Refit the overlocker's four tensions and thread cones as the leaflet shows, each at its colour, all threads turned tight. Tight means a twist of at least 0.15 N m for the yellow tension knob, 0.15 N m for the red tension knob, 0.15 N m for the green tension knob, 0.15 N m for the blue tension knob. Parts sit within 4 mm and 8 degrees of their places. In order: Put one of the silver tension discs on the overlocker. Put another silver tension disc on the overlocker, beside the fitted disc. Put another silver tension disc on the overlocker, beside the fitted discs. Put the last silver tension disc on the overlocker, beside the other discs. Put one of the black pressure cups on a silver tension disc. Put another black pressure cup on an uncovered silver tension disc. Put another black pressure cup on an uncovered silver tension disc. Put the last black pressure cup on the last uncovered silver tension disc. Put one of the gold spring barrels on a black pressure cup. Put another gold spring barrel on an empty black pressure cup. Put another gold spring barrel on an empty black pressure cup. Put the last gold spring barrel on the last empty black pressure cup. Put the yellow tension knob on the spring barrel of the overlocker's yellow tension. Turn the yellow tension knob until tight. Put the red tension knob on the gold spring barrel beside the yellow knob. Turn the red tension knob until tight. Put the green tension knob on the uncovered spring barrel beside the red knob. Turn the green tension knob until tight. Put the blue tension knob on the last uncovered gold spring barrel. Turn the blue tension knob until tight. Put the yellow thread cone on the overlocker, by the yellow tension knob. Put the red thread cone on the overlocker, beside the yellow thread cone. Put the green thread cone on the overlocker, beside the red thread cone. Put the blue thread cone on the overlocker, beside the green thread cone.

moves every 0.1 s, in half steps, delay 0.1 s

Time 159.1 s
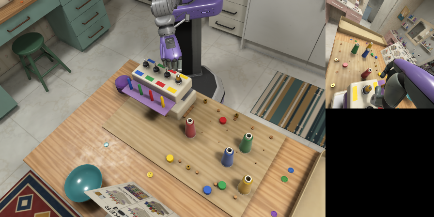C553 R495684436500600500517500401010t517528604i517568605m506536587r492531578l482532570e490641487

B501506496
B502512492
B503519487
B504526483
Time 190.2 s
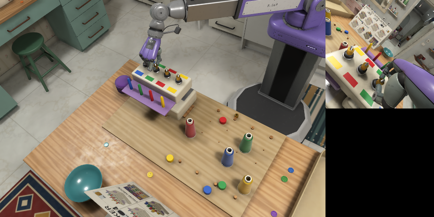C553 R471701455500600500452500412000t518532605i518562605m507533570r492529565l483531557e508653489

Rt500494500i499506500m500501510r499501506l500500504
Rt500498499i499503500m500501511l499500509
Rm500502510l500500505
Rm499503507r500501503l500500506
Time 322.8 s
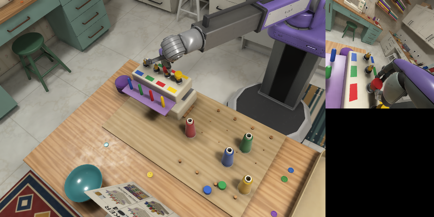C553 R484693445500600501481499598021t508530621i525566622m506566623r492528566l484531557e516645435

hold
Rt516519493r500501497
Rt509510497i498494498m500495498r500500499
Rt499500500i500500499m500499500r500500501
Rt500499500m500501500
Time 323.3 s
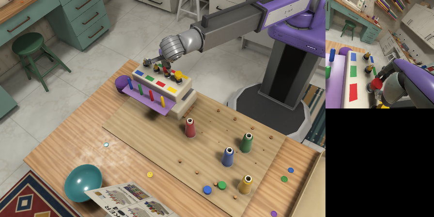C553 R484693445500600501481500598021t508530621i525566623m506566623r492528565l484531556e516645435

Ri500501500
Rt502499499m500501499
Rt502499500i500501501
Rt502495500i500505500m500505499l500500501
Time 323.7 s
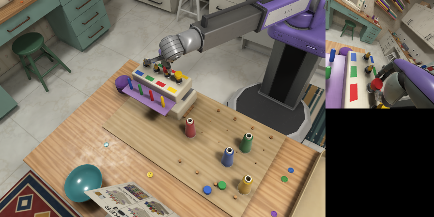C553 R484693445500600500481500598026t507528621i525568623m506569623r492528566l484531557e516645435

Rt505492501i500508500m500507500r499501504l499500506
Rt506493501i499507500m500506500r499501506l500499507
Rt505497501i499503500m500502500l499501509
Ri499499500r500500505l500501505
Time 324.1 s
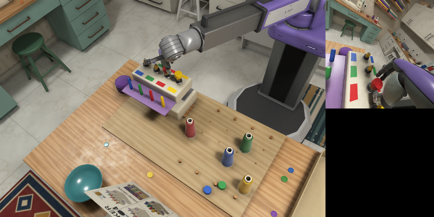C553 R484693445500600500482500598040t513521622i525575623m506575623r492529571l483530562e515645435

Rr500501503l500501504
Rr500501503
Rt501500500l500501502
Rr500501502l500501502
Rt501498500i500502500m500502500l500501502
R501490502t500498500l500501502
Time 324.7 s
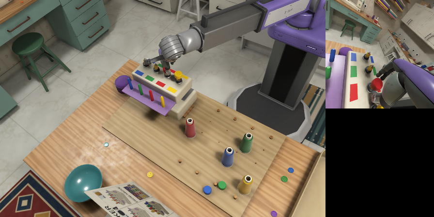C553 R484693445500600500482500598039t515521622i524574623m506575622r492531577l482532568e515645435

R503478500498498501500l500501502
R507468490498492501500l500501502
R511466474500482500500
R516472458501472502500
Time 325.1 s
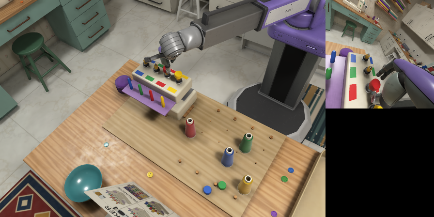C553 R484688443500600500478500598042t515519622i524576623m506576622r492531578l482532570e518640434

R521484447501466502500l500500501
R526494441500462500500
R526500438500460500500
R526504438500460500500
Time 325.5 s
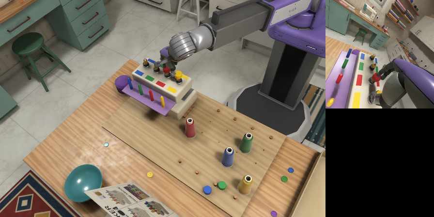C553 R488685432500600501455499589042t515519622i524576623m506576622r492531578l482532570e527638426

R526508438500458500500
R528510437498458501500
R528514437498458501500
R526516438497460500500
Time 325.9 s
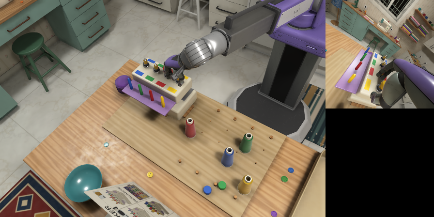C553 R493686419499600501432499573042t515519622i524576623m506576622r492531578l482532570e537640420

R527520440499460498500
R527522440500460500500
R530526440498458501500
R529528441498458501500
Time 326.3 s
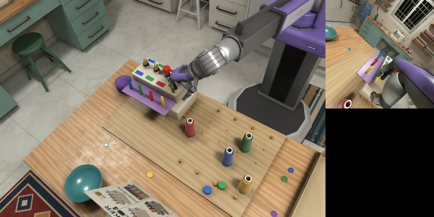C553 R498690406500600501414499551042t515519622i524576623m506576622r492531578l482532570e545644415

R530530443497458500500
R529534441499458498500
R530536443500460500500
R531538442498460501500
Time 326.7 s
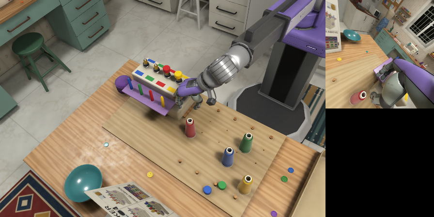C553 R504697394500600501403500524042t515519622i524576623m506576622r492531578l482532570e551650412

R531538444497460500500
R531540444497458500500
R530538443497458500500
R530538443498458501500
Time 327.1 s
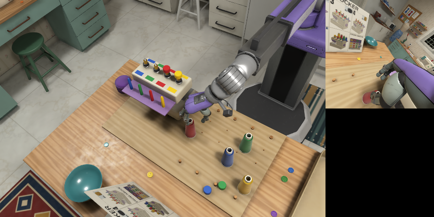C553 R510704382499600501400499496042t515519622i524576623m506576622r492531578l482532570e556656409

R530538443500460500500
R531538442499460498500
R530536443499458498500
R528534444497458500500
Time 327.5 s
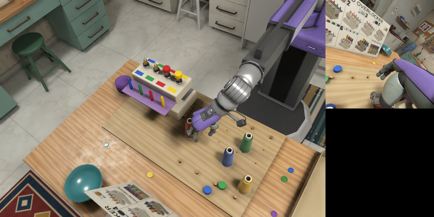C553 R516712369499600501405500468042t515519622i524576623m506576622r492531578l482532570e559663404

R530532443497458500500
R530532443499460498500
R530532443499458498500
R529534441497458500500
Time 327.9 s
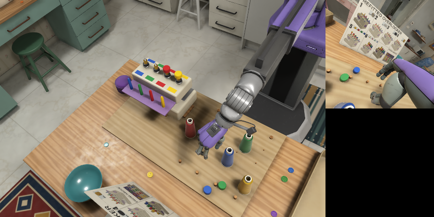C553 R522718357499600501418500442042t515519622i524576623m506576622r492531578l482532570e559668399

R529538441497458500500
R528542444499460498500
R527544445500462500500
R523550453499468498500
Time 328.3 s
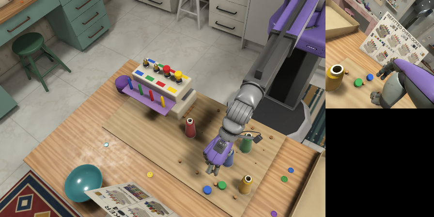C553 R528726345499600500438500421042t515519622i524576623m506576622r492531578l482532570e558675392

R518554467499476498500
R508548484499486498500
R502538496
R498524501
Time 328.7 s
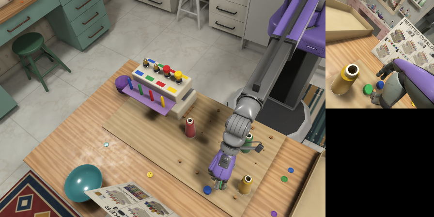C553 R531736339499600500450500413042t515519622i524576623m506576622r492531578l482532570e557683388

R500514503
hold
hold
hold
